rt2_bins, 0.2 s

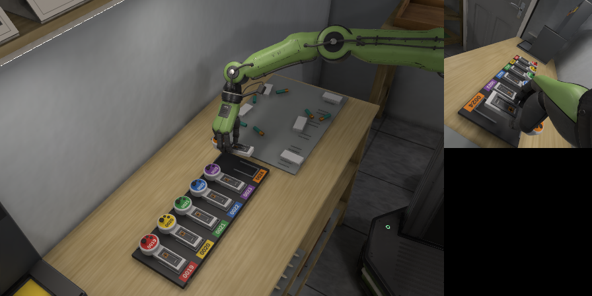R 286 -741 98, -1 9 -100, 100 -10 -2, 29, tips 15 23 124, 24 66 126, 7 67 125, -10 43 56. Base. Camera 1052 -355 918, -63 -34 -70, -43 90 -5

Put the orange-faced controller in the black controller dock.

0 133 138 109 132 127 120 219 129 127 128 128 127 128 128 128 128 128 128 128 128 128 128
